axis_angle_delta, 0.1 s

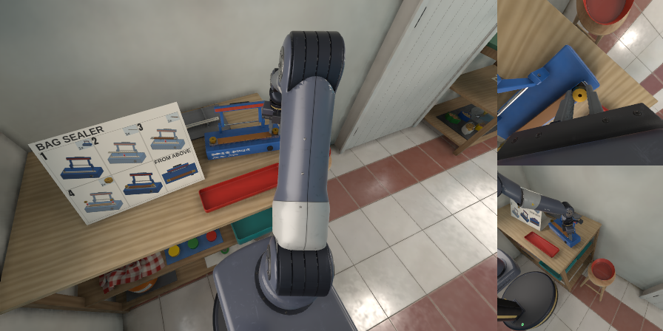R 546 -203 97, 0 0 -100, -56 -83 0, 25. Base. Head -22 54. Camera 9 126 724, 54 -22 -81, -37 -93 0

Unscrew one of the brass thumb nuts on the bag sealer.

position: 0.0 0.0 0.0; rotation: -0.13 0.32 0.94 0.2; gripper: 3.9
base: 0.0 0.0 0.0
